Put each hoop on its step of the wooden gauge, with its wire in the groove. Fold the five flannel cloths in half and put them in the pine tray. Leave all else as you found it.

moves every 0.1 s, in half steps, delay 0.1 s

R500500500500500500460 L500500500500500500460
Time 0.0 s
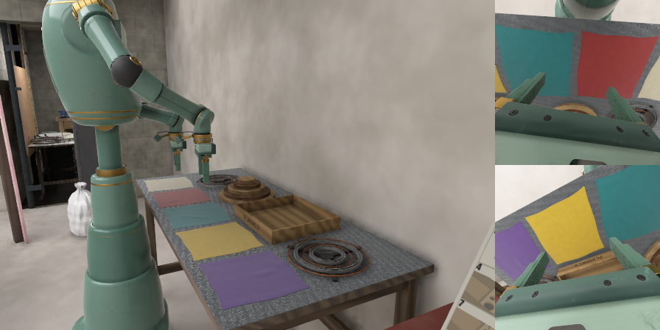C512 R461575556500600501473499596110e412483516 L419584637500600500473500596110e358509673

R500500513500500500460 L505498509500500500460
R498502532501500497460 L514496521501500497460
R498502549501500496460 L520494533501500496460
R499502559 L523494543501500496466
R501502570501500496500 L529494547501500496500
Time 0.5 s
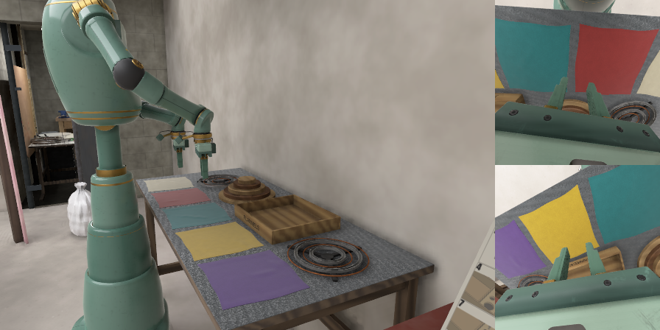C512 R461575565502600501473500596030e413486520 L422583644503600500473500596031e359509676

R501504576501500496500 L532492550501500496500
R500504580502500495500 L533492554502500495500
R499504583502500493500 L535490558502500495500
R500504585502500493500 L535490560502500495500
R500504585502500495500 L535490558502500495500
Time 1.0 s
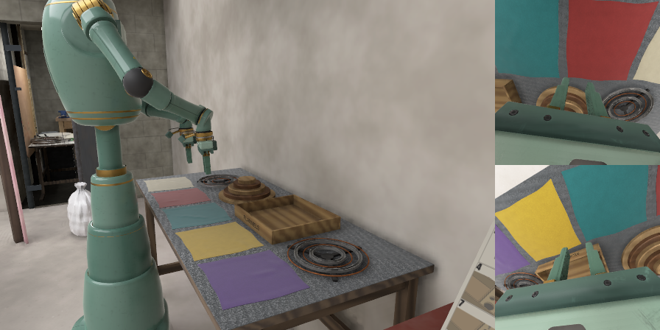C512 R461576586507600502473500596030e416492533 L432581658507600502474500596031e362508683

R501504582501500496500 L535492558502500495500
R500504580500500494500 L533492554501500496500
R500502578502500493500 L533492552500500494500
R499502570 L529492547502500495500
R497502560501500496500 L525492542502498495500
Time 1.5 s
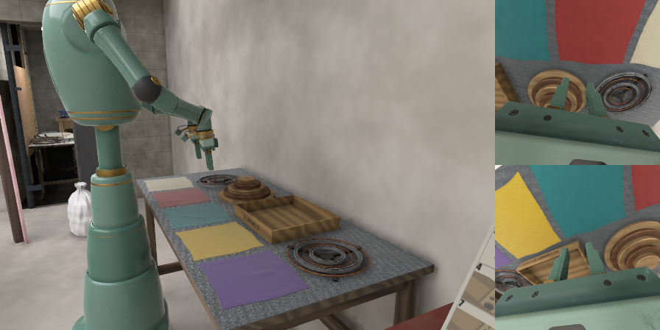C512 R461577605511599503473500596030e417495546 L440579671511599503474500597031e366506689

R499502551501500496500 L521494535
R500500536 L515496525501500497500
hold
hold
R499500498
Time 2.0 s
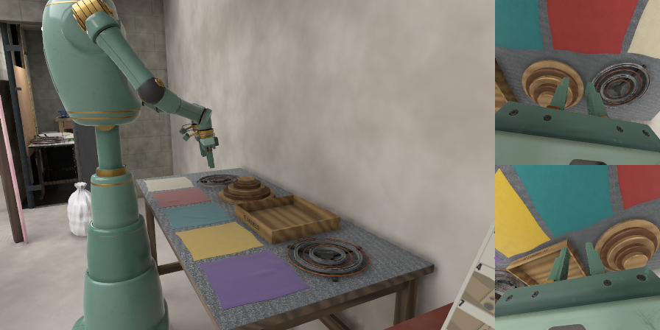C512 R461578615513599503473500596030e417497556 L444578678513599504473500596031e368505692

hold
hold
hold
L500498500
Re506502494 Le501506508
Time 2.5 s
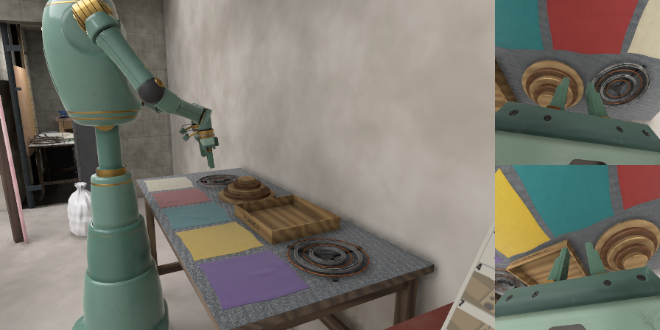C512 R461578615513599503473500596030e417497556 L444578677513599504473500596031e368505692

hold
R500498500e505514490 Le496518506
Re502520489 Le495524504
Re504524486 Le493530505
Re506522487 Le495530504
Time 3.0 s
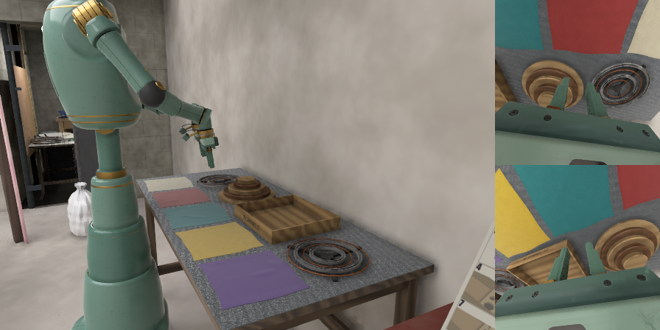C512 R461577615513599504473500596030e419500553 L444578677514599504473500596031e367510694

Re506526487 L500498500e494534502
Re506528487 Le496536501
Re506530487 Le496538501
Re509532489 Le498542501
Re509534489 Le498544501
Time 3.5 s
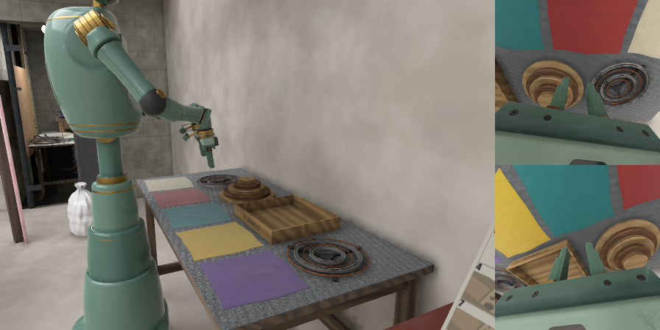C512 R461577615513599504473500596030e420506551 L444577677514599504473500596031e366517695

Re509534489 Le500544500
R501500502e509534490 Le501542497
Re510532492 Le503542497
Re512532492 Le504542494
Re512532492 Le504542494
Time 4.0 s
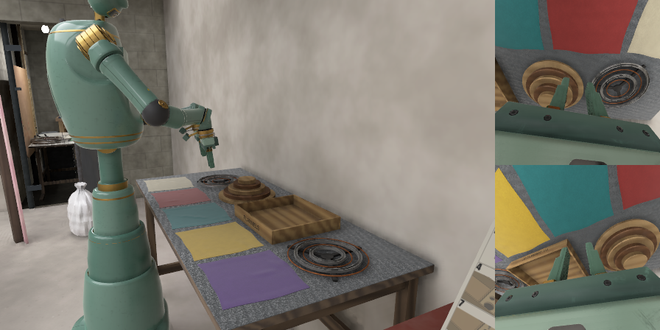C512 R461577615513599504473500596030e423517547 L444577678514599504473500596031e366531694

Re512532492 L499500498e506544492
Re513532494 Le507544491
R500500500500500500500e513532494 Le509544489
Re513532495 Le511544488
Re516530497 Le512542485
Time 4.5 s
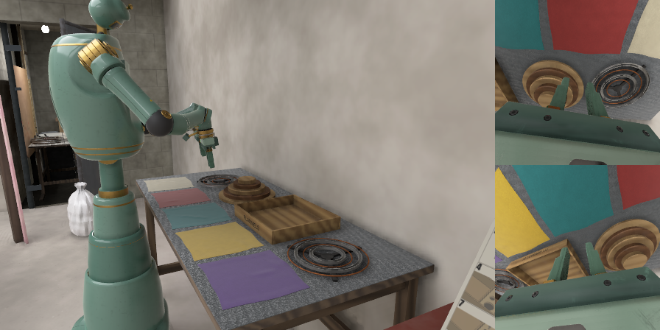C512 R461577615514599504473500596030e426525545 L443577677514599504473500596031e368543692

Re514526497 L502502499e511538483
R500502500e512520498 Le510532486
Re510516499 Le508526487
Re508514499 Le506522487
Re506510500 Le505518490
